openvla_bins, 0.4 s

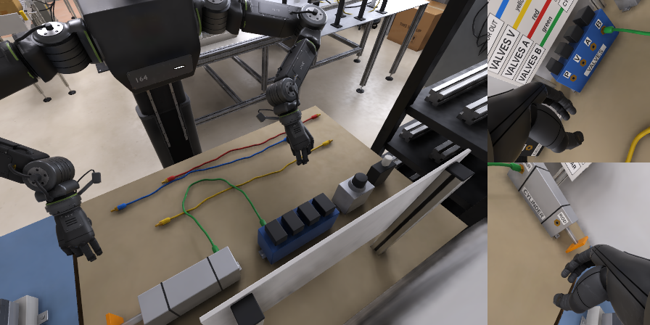R -366 206 585, -9 75 66, 60 57 -57, 25, tips 13 21 105, 20 58 105, 5 59 105, -9 33 56, -18 33 50. L 167 -17 746, 24 61 76, -32 -69 65, 25, tips 13 -20 104, 20 -59 105, 6 -58 105, -8 -33 56, -18 -33 50. Base. Camera 1505, -4 -64 -77

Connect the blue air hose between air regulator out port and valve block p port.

124 130 129 130 139 140 80 128 128 128 128 128 128 128 128 128 128 128 128 128 128 128 130 128 131 128 116 115 80 128 128 128 128 128 128 128 128 128 128 128 128 128 128 128 128 128 128
